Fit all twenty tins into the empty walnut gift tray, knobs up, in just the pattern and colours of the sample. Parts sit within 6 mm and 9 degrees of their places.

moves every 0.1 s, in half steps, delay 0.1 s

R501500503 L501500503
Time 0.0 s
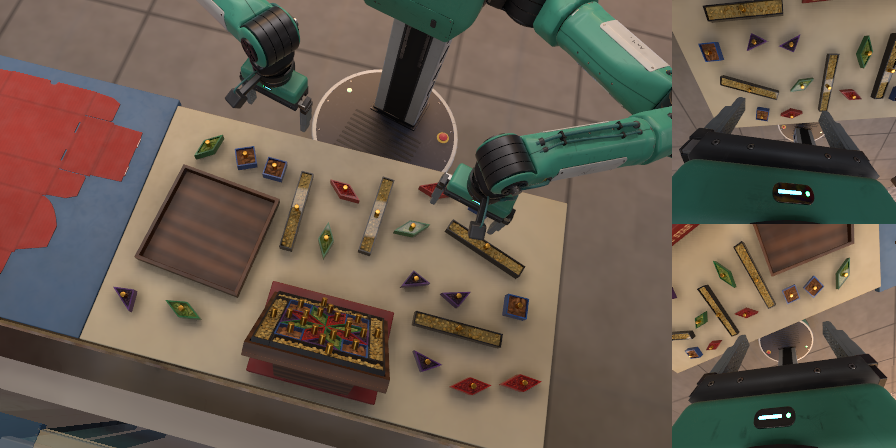C571 R479715379500600500413500550110e426675453 L569723329500600500413500550110e657681358

R501498503 L501498503
R501490503e500488500 L501488503e498488499
R499478502e500476500 L501476503e498474499
R499466502e500464500 L501466503e498462499
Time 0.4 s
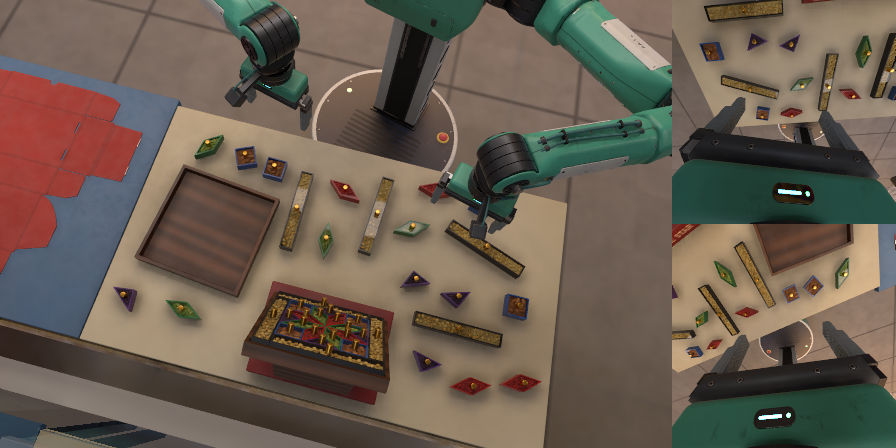C571 R479713379500600500413500550110e427674453 L569721329500600500413500550110e657680358

R501458503e501458498 L501458503e498458499
R501448503e503452499 L499448502e496454499
R501452503e503458499 L499452502e496458499
R499462504e501464498 L499462504e498464499
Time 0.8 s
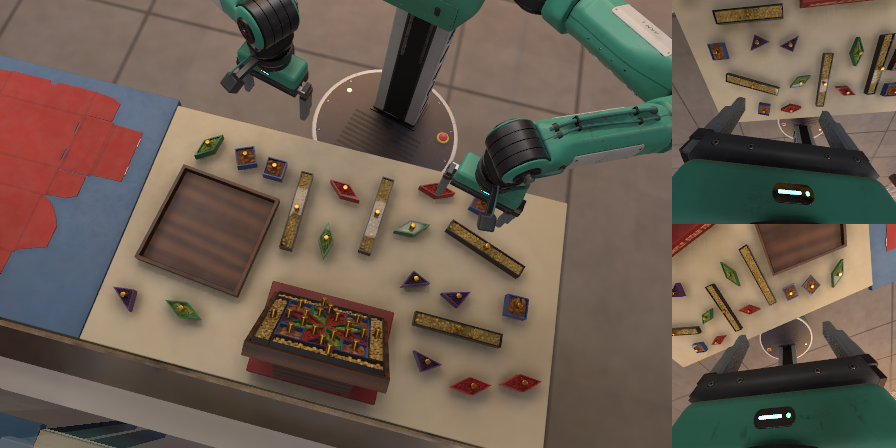C571 R479705379500600500413500550110e427665453 L569712329500600500413500550110e657671358

R501464503e500464500 L501464503e498462499
R501466503e500462500 L501464503e498462499
R501462503e501462498 L501462503e498462499
R501462503e500462500 L501462503e498460499
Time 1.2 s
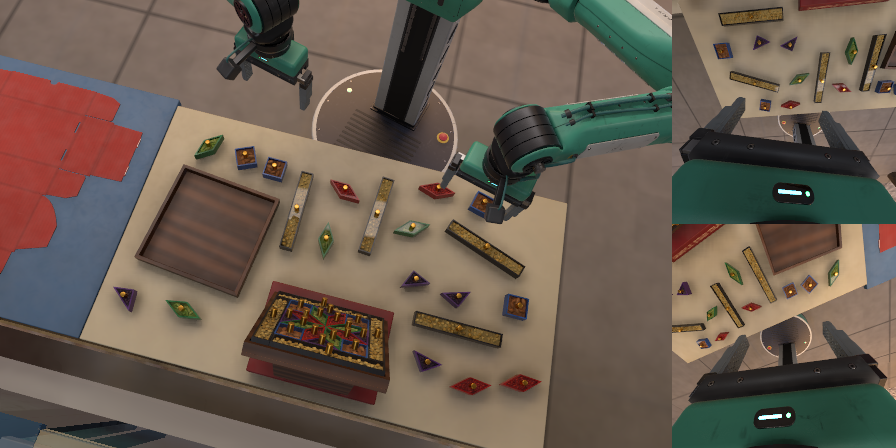C571 R479695379500600500413500550110e427657453 L569702329500600500414500550110e657663358

R501462503e500462500 L499462502e498460499
R501464503e500462500 L499464502e498462499
R499464502e500462500 L499462504e498462499
R499464502e500462500 L499462504e498462499
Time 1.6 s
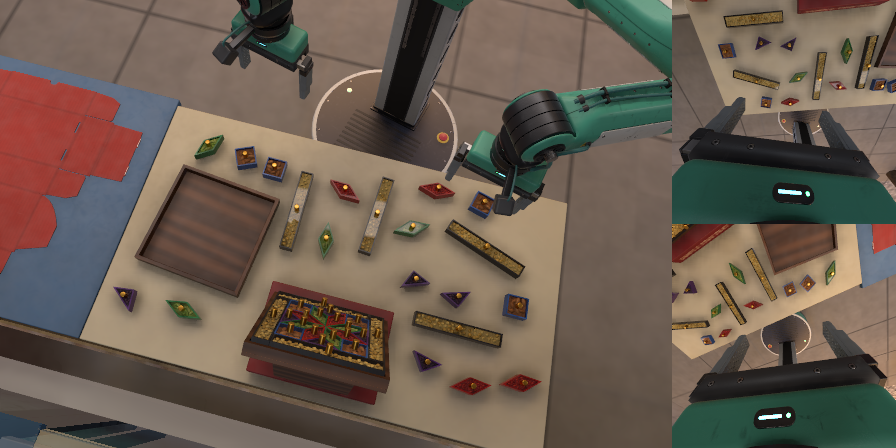C571 R479686379500600500413500550110e427648453 L569694329500600500413500550110e657654358

R499462504e500462500 L501462503e498460499
R499462504e500462500 L501464503e498460499
R501464503e501462498 L501464503e498460499
R501464503e501460498 L501462503e498460499
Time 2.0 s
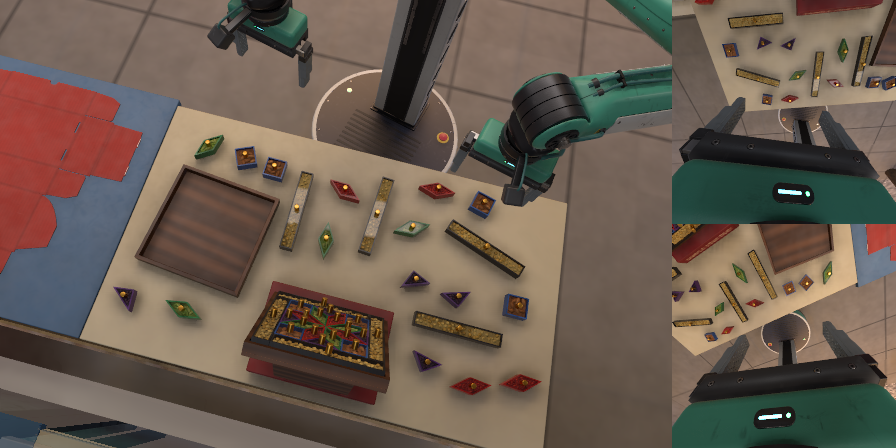C571 R479678379500600500413500550110e427640453 L569685329500600500413500550110e657646358

R501464503e500460500 L501464503e498460499
R501470503e498464499 L501470503e498462499
R501482503e498476499 L501482503e498474499
hold
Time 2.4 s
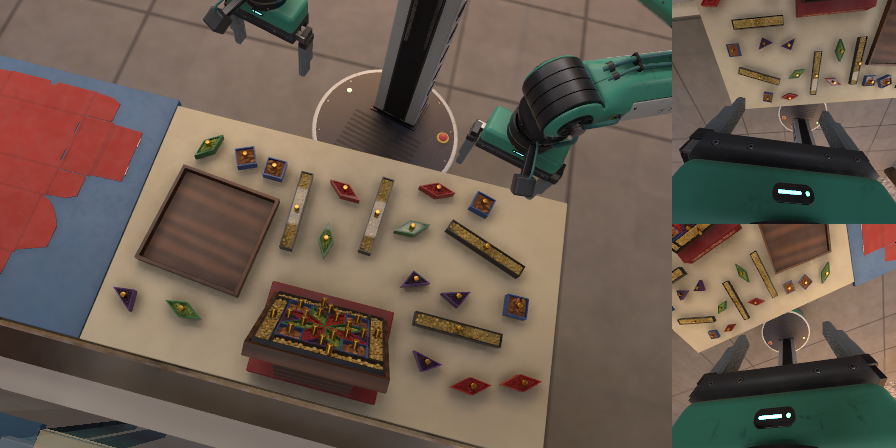C571 R479671379500600500413500550110e427631453 L569678329500600500414500550110e657637358

hold
L499498502
hold
hold
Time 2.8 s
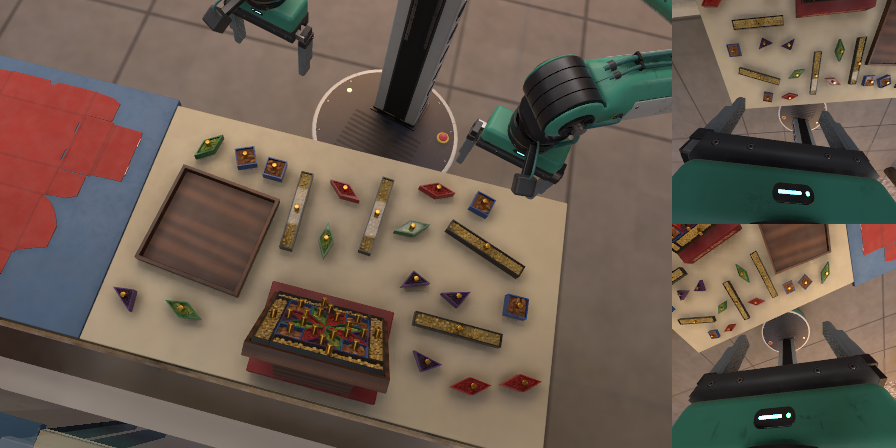C571 R479670379500600500413500550110e426630453 L569678329500600500413500550110e657636358

R499500504
B506496502
B515491506
B524485509
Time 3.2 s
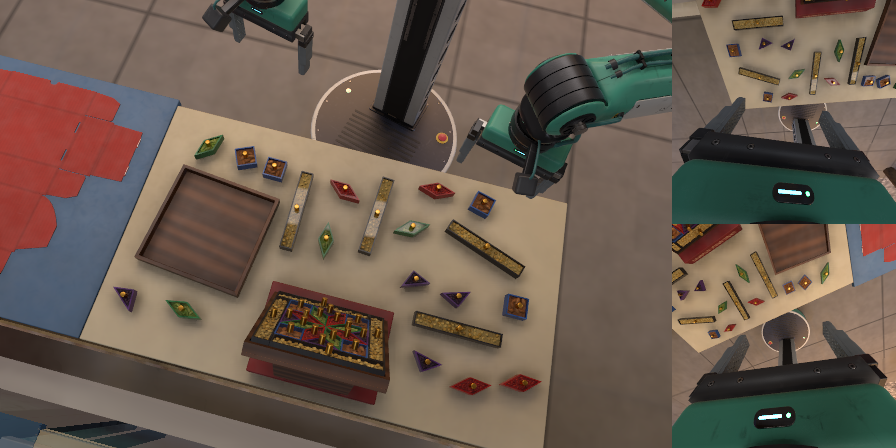C571 R479670378499600500413499549110e426630452 L569677329500600500413500550110e656636357

B532479512
B540475515
B545472517
B549470518
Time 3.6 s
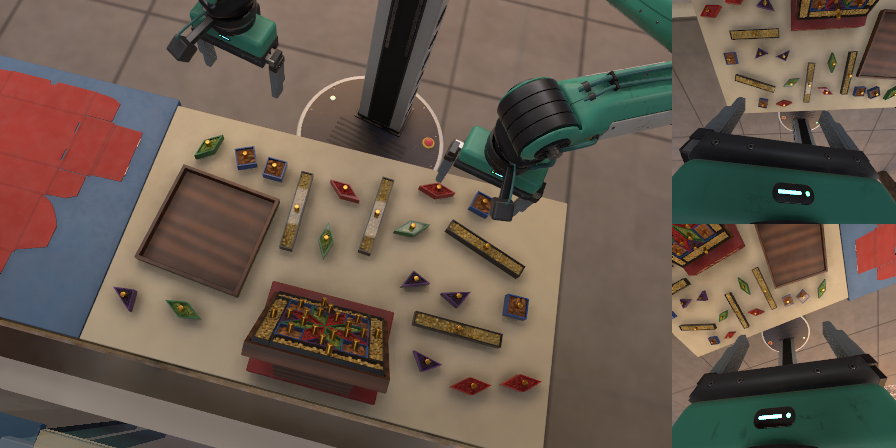C571 R469670368500600500411500546110e413630439 L560678321500600500412500547110e647636353

B551468519
B551468519
B549469519
B545472517
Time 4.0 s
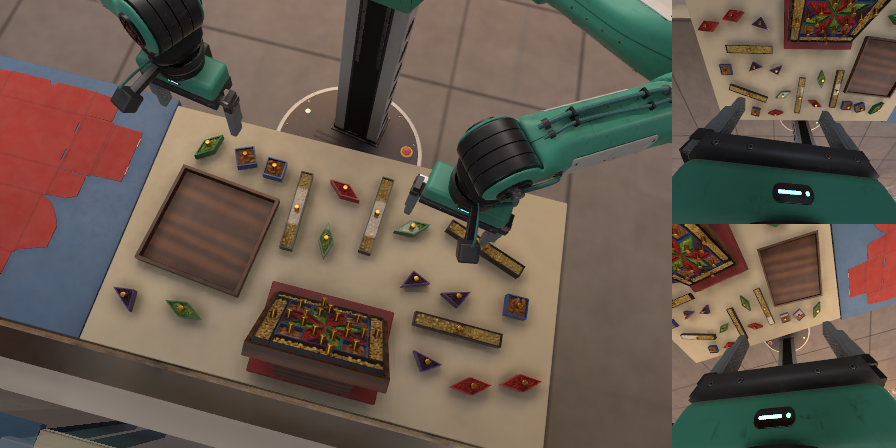C571 R451670347500600500409500540110e394630418 L545678307500600500409500541110e632636345

B540475515
B533480512
B524485509
B515491506
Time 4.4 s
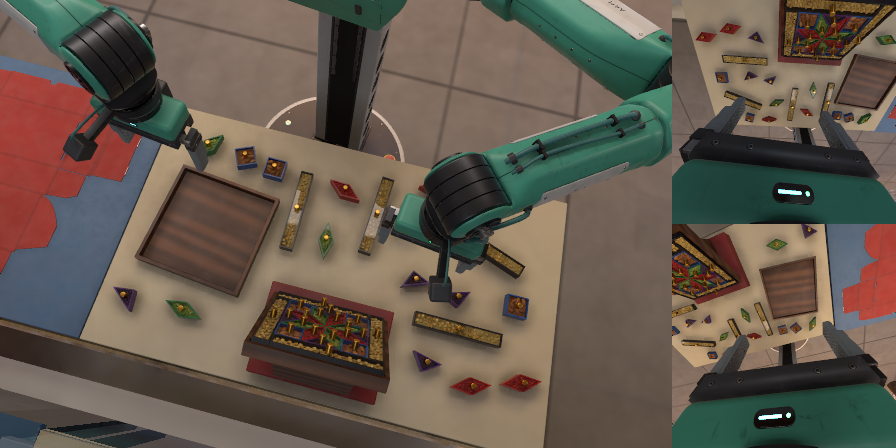C571 R441671333500600500407500537110e379630400 L536678296500600500407500537110e621636338

hold
hold
hold
hold
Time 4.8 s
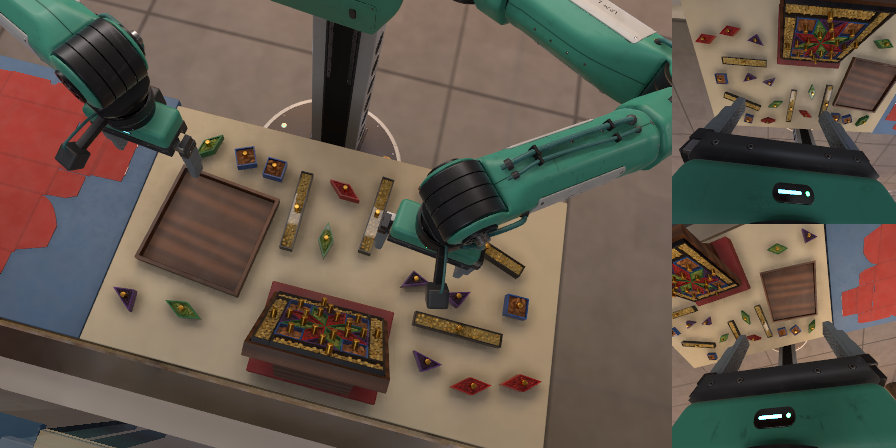C571 R440670331500600500407500536110e376630396 L536677296500600500407500536110e619636337

hold
hold
hold
L501500506
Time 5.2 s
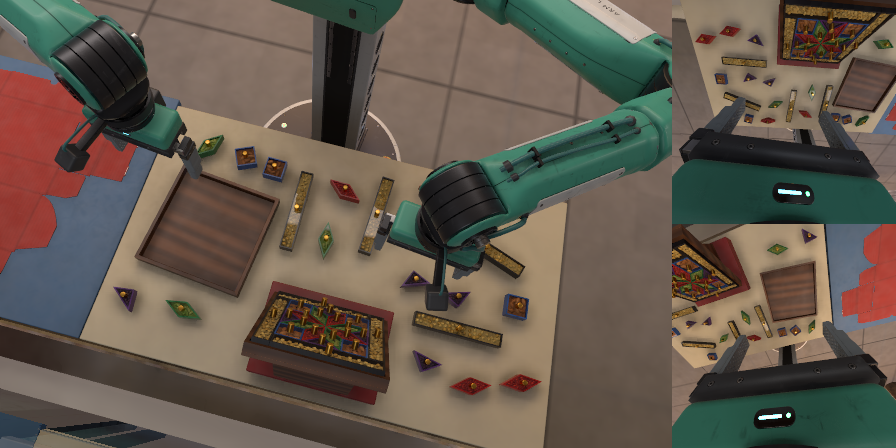C571 R440671331500600500407500536110e376630396 L536678295500600500407500536110e618636337

hold
hold
R501526513500498500460 L488524514500502500460
R505552525500496500460 L480550527500504500460
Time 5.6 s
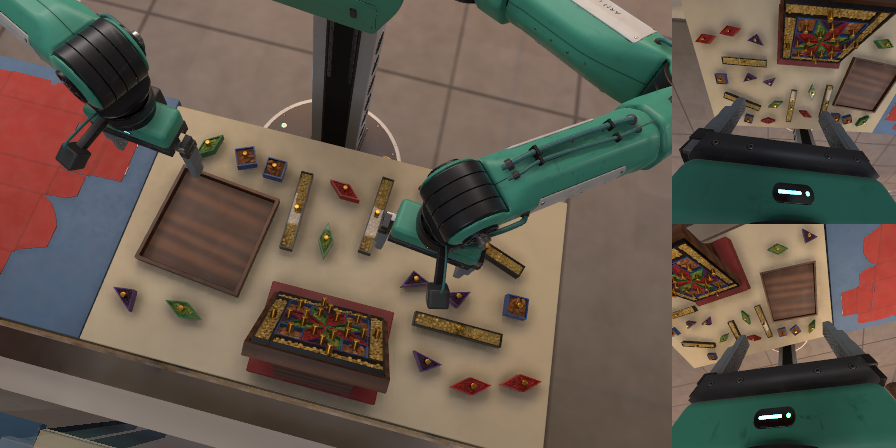C571 R440671331500600500407500536110e376630396 L536678295500600500407500537110e618636337

R507574536500494500460 L470570538500506500460
R509588544500492500460 L464584544500508500460
R511596548500490500460 L461590549500510500460e487522487
R511598548500490500476 L460592550500510500478
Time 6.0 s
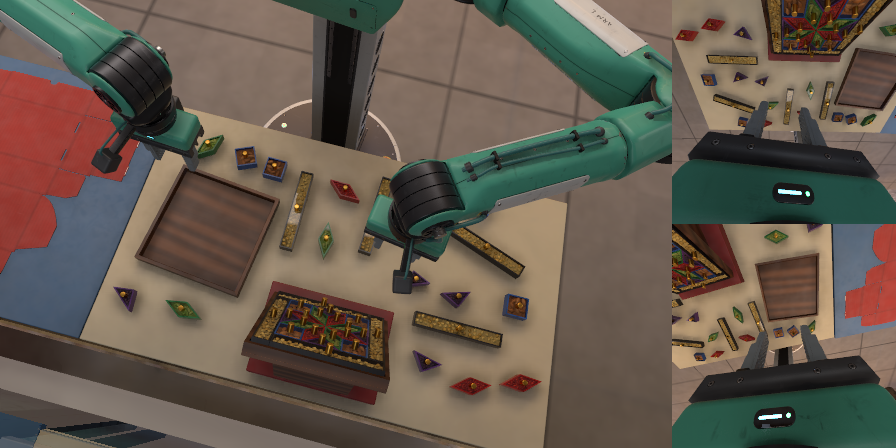C571 R442688339499600500405499531038e372637398 L529694304500600500409500541036e617641335

R513598549500492500500e483542511 L460592550500510500500
R512598551498492499500e485542512 L462592551500510500500
R512598551500490500500e486544510 L459590552499510502500
R512598551500490500500 L458590554499508502500
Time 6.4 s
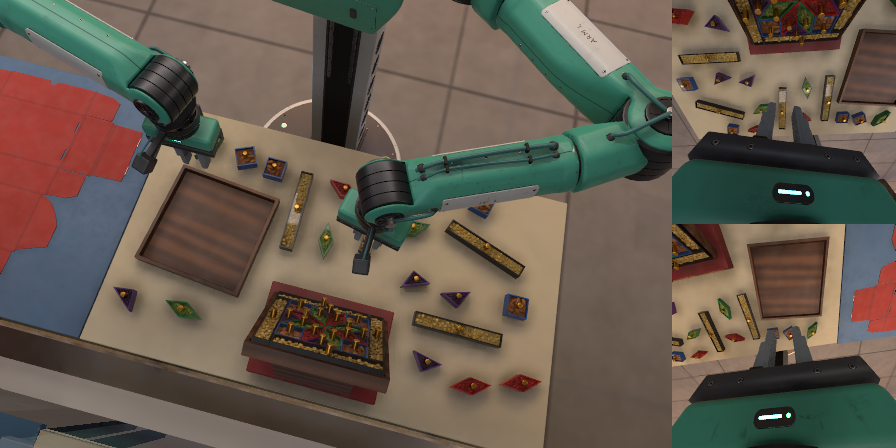C571 R445709349499600500403500524024e369647400 L520714314501600500412500548025e612647331

R514596552500490500500 L458590554500510500500
R514594552500490500500 L458590554500510500500e450538474
R514594552500490500500e499526502 L457588555499510502500e446536477
R514594555498490499500e497550508 L457586555499510502500
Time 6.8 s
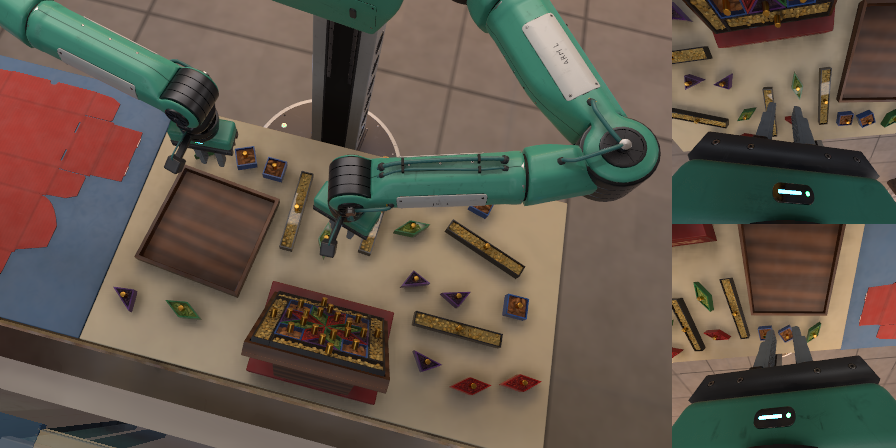C571 R448730360499600500401499517024e367658401 L511734326500600500416500555025e602655325

R515592558500488500500 L455586557500510500500
R514594559500488500500 L454584559500512500500
R516590559500488500500 L453580560500512500500
R516588563500490500500 L452580562499512502500e426552492
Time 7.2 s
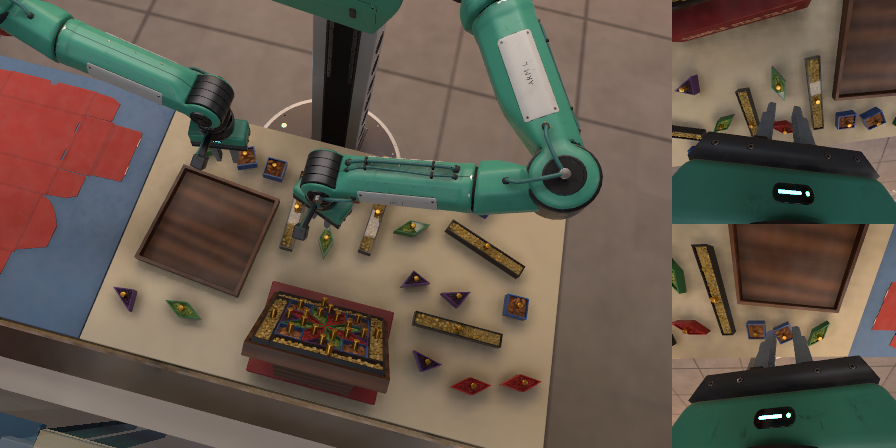C571 R451751373499600500400499508024e368670403 L501753338501600500421500562025e589666321

R518586564500488500500 L449576562499512502500e424550496
R516582563498488499500 L453570560500510500500e428552500
R514570552498490499500 L463564550500508500500e442548505
R510554535500494500500 L472552535499506502500
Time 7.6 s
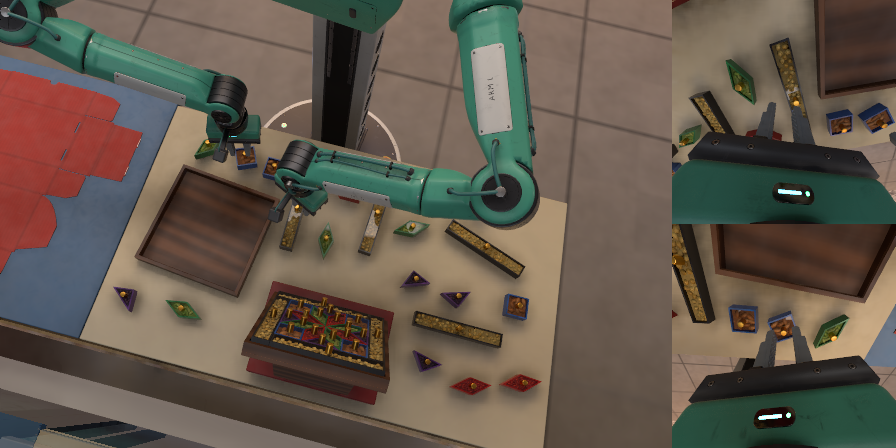C571 R454769386500600500400500499024e370683404 L490769351501600500427500568025e572678320

R507530519 L488530518499504502500
R503510507 L498510506
hold
hold
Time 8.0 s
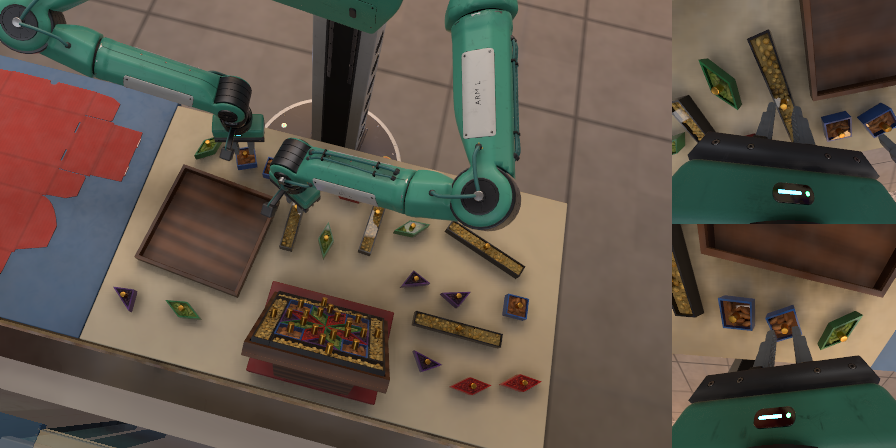C571 R455774389500600500400500497024e371688405 L488774355500600500428500570025e567683322

R501512503 L502510504
R501524503 L502522504
R501528503 L502526504
R502526501500498500500 L502522501
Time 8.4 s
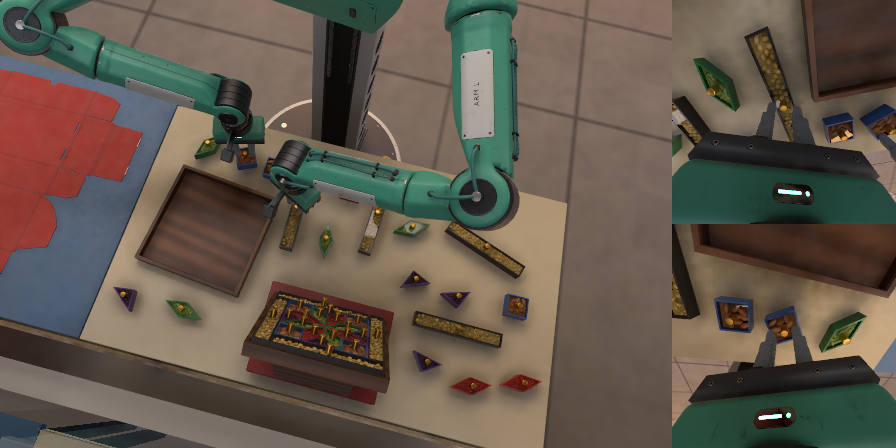C571 R455777389500600500400500497024e371689406 L488777355500600500428500570025e566685322

R502518501 L502514501
L502506501
hold
R501500503
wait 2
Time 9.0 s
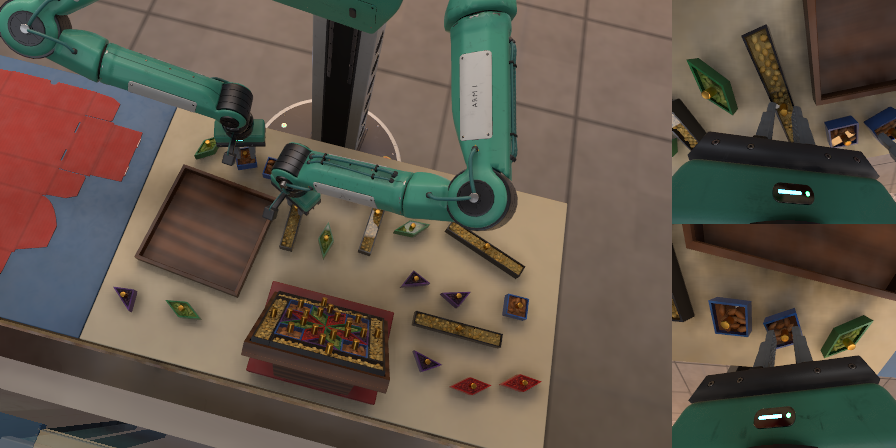C571 R455780390500600500400500497024e372691406 L488779355500600500428500570025e566686323

L501502503500500500476
hold
hold
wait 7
L501478503
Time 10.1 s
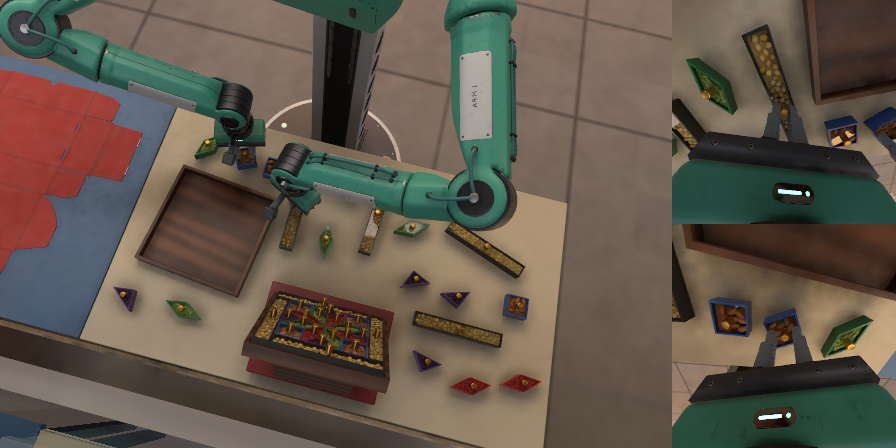C571 R455780389500600500400500497024e372691406 L488779355500600500428500570011e566686323

L497452501e501470491
L483434489500502500500e492456487
L465432477500504500500e477452487
L441450466500508500500
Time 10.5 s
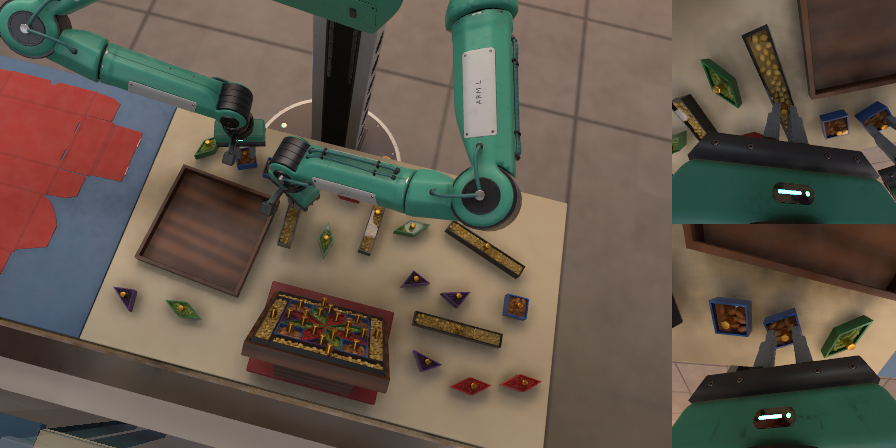C571 R455780390500600500400500497024e372691406 L487770354500600500429500570011e566681321

L424472455500510500500
L418490451500510500500
L424502452498508499500
L439512462497506501500
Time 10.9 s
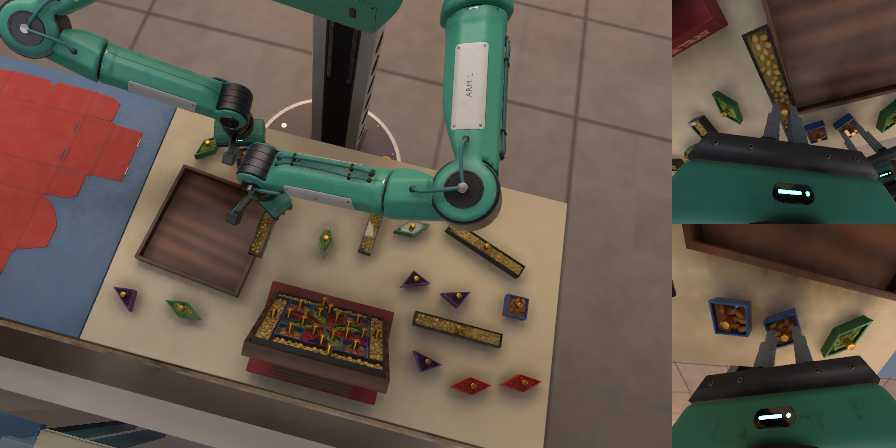C571 R455780389500600500400500497024e372691406 L474763346500600500433500574011e555676320

L455516473499506502500
L478512486
hold
hold
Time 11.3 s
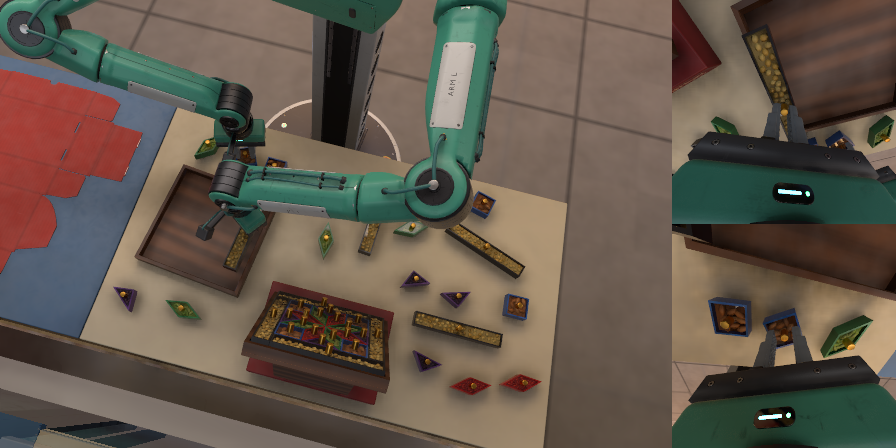C571 R455780389500600500400500497024e372691406 L461766338501600500436500577011e546679322

hold
L504516501499500502500
L507532497498500503500e503510502
L506536499
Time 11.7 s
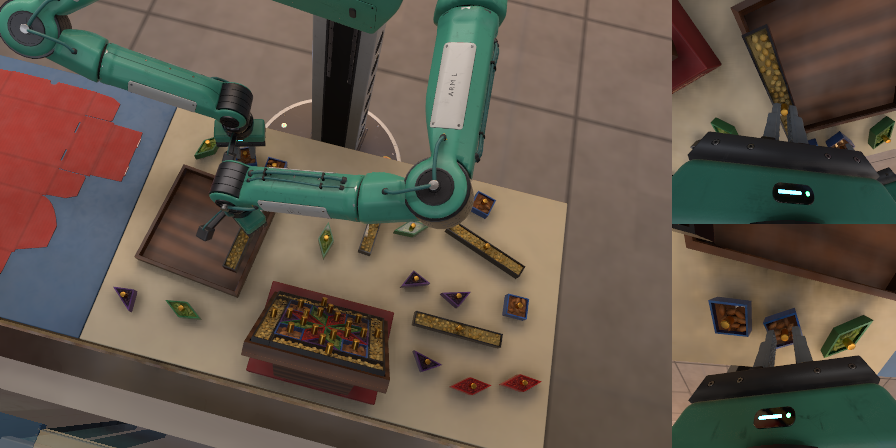C571 R455780390500600500400500497024e372691406 L461767338500600499436500577011e547679322

L503530499
L503530502
L505528503
L505524503
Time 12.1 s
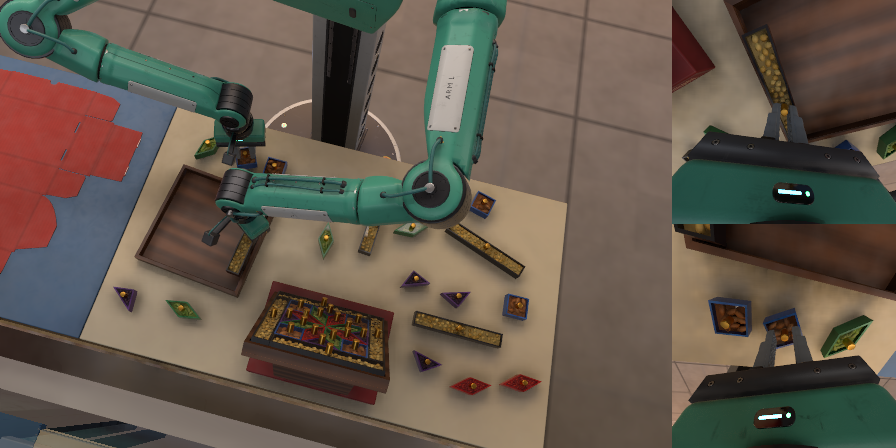C571 R455780390500600500400500497024e372691406 L462774338499600499436500577011e547683323

L503520502
L503512502
hold
hold
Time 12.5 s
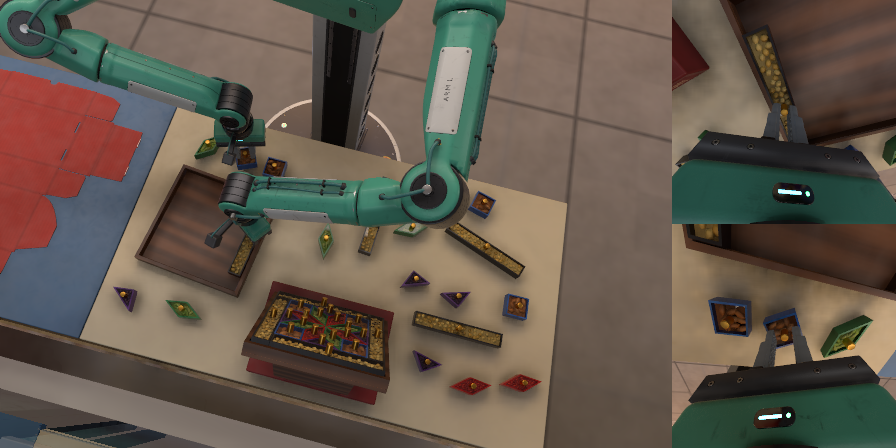C571 R455780390500600500400500497024e372691406 L462777338498600499436500577011e547685323

L502500501500500500500
hold
hold
hold
R502502501500500500476 L502502501500500500513
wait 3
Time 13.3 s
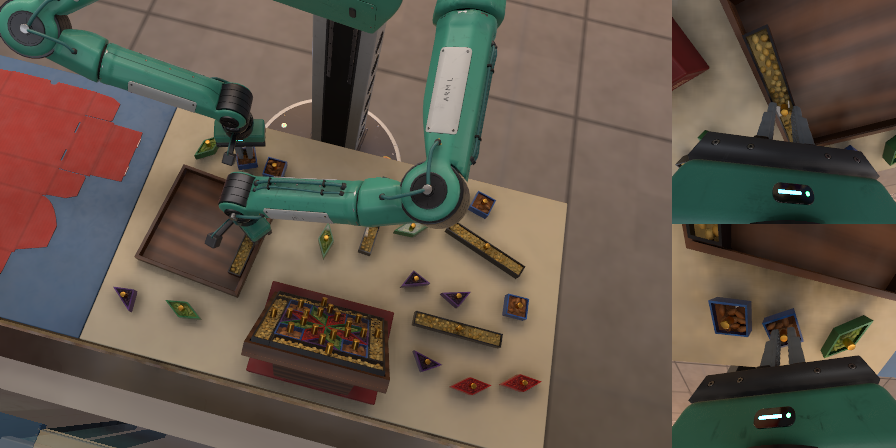C571 R455780389500600500400500497011e372691406 L462778338498600499436500577023e547685323

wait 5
R501502503
hold
hold
R502478501 L507478504
R499450497500502500500 L517458507
R489432483500506500500 L550458511
R475432465500512500500 L583474519
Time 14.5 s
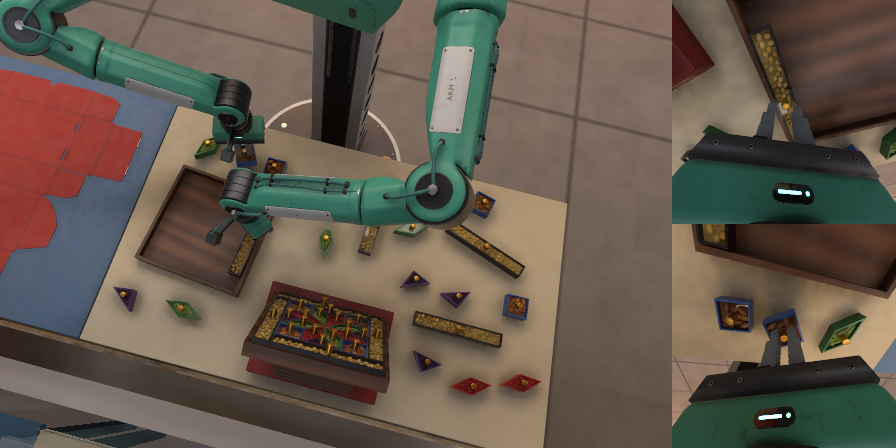C571 R455774389500600500400500497011e371688406 L464773338498600499436500577024e549682322

R460452440500518500500 L601486521500498500500e586476489
R448476425500520500500 L606496521501498498500
R441492418500522500500 L606502521
R441498416500524500500 L607504523
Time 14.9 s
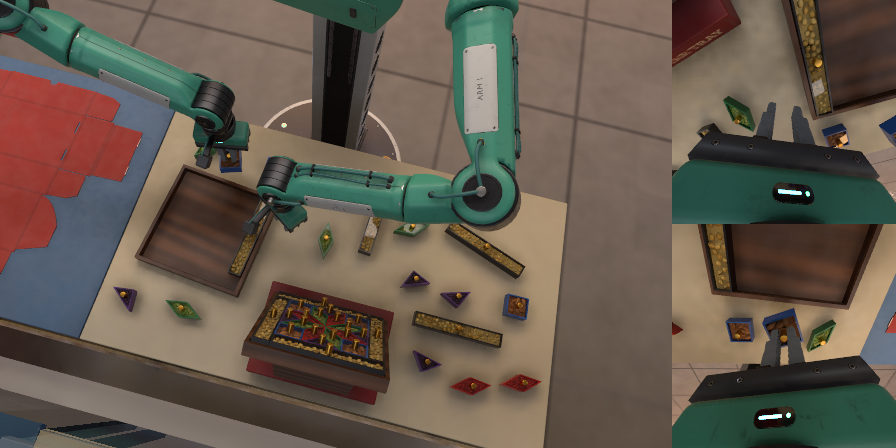C571 R447764377500600500400500509011e366679408 L484769342498600499436500577024e567678320

R441500416500524500500 L607502523501500498500e592486513
R440500417499524502500 L607502523e594482517
R440500417499524502500 L607502523e594484524
R441502418500524500500 L606502524501500498500e597486530
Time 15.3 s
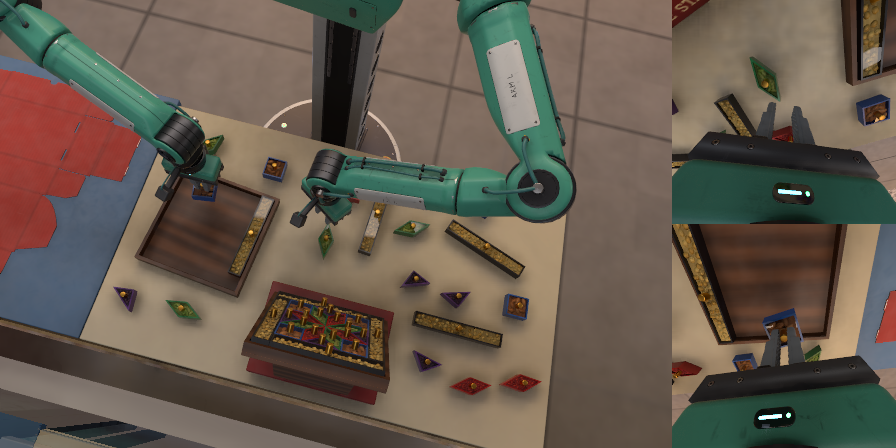C571 R433763359500600501404500527011e364675409 L507769346499600499436500577024e589675323

R444500418498524499500 L604504523e596484537
R447504424497522501500 L598510522
R456512440499518502500 L577520517
R468520458499512502500 L552526512501500498500
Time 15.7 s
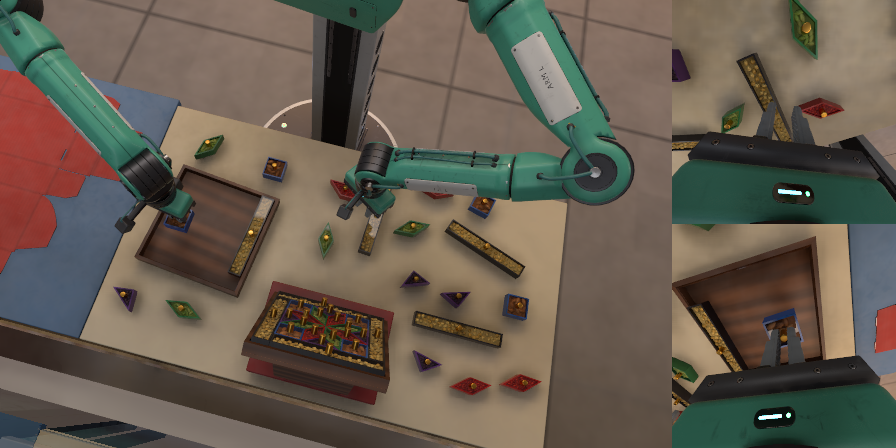C571 R421764341501600500410500544011e366675406 L530770351499600499436500577024e610672331

R483516479 L527520506
L508508503
R501500503
R501500503500502500500
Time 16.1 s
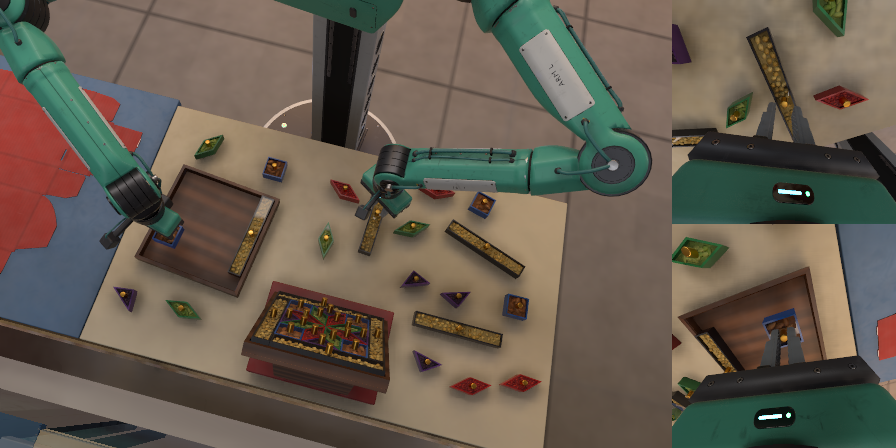C571 R416767335500600500413500548011e368677405 L537773352500600500436500577024e616673334

hold
hold
R501514498 L500510500
R499528494499500497500 L502520501
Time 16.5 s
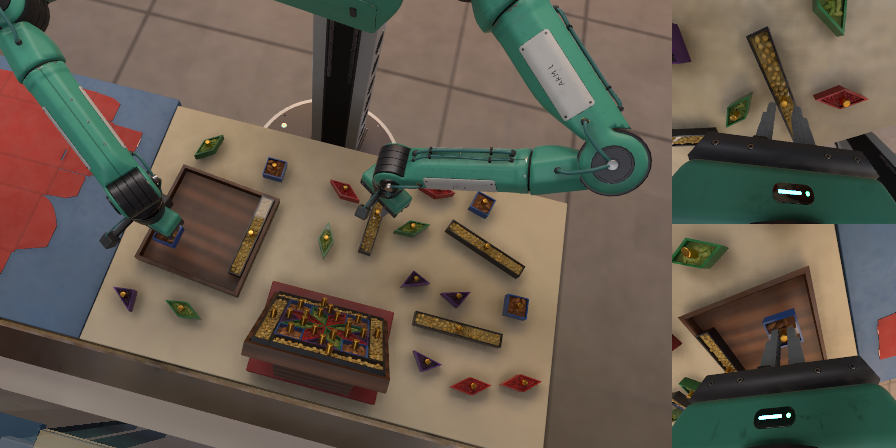C571 R416766335500600500413500549011e368677404 L537773352500600500436500577024e616673334

R499532497 L502524501
R500530500 L501522503
R499530502 L501518503
R501530503 L500514500
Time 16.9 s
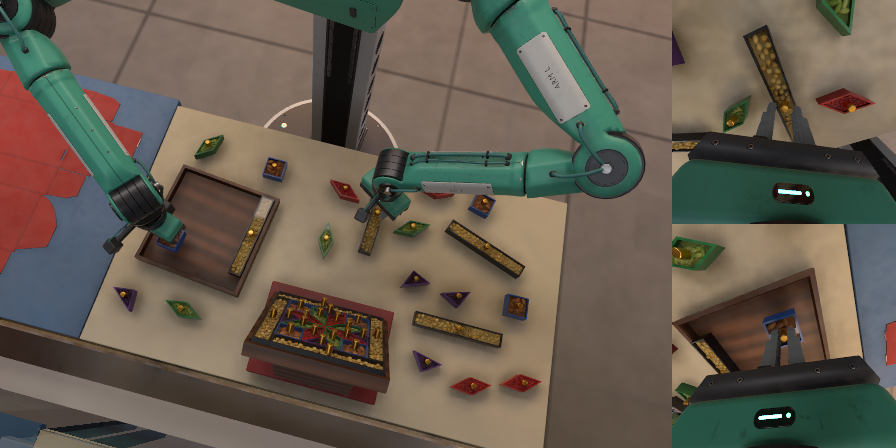C571 R416773334501600500413501549011e370680404 L537778352500600500436500577024e615675334

R502526501 L499508502
R502520501 L501504503
R501510503
hold
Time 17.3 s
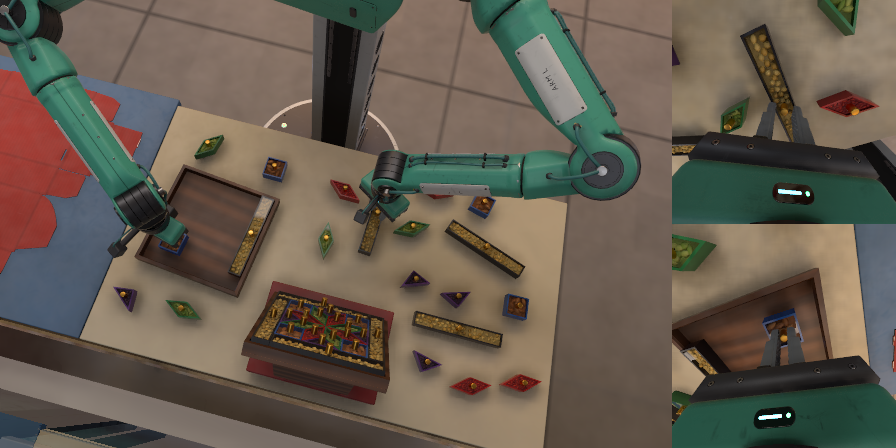C571 R416778334501600500413501549011e371683403 L537779352500600500436500577024e614676334

hold
R498506503500500500513 L499502502500498500476
hold
R501504503
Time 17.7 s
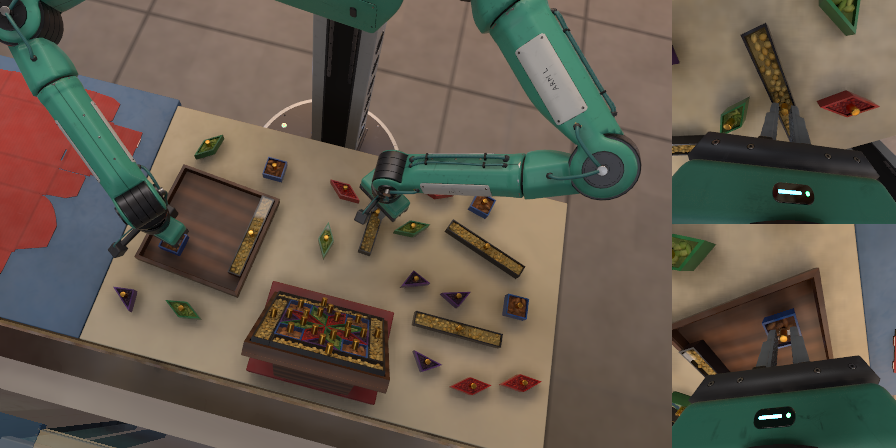C571 R416779334501600500413501549024e371683403 L537779352500600500435500576012e614677334

hold
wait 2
R500474507 L499472502e502480497
R503450517e480464508 L494442501498502499500
R510454550500498500500e473468523 L470428502
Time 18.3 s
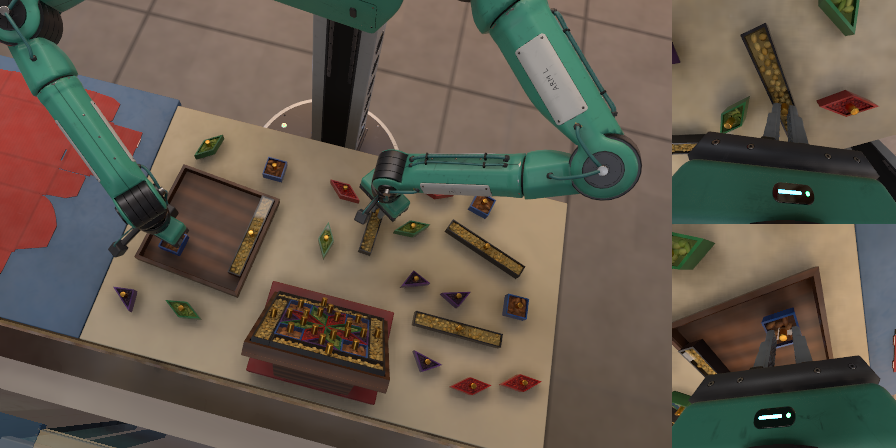C571 R416777334501600500413501549024e370682404 L537777352500600500435500576011e614675334

R519472584e465480542 L441430502500500500500
R522490601500498500500 L412454499
R523498606 L394480497500502500500
R524502609502498501500 L387496497
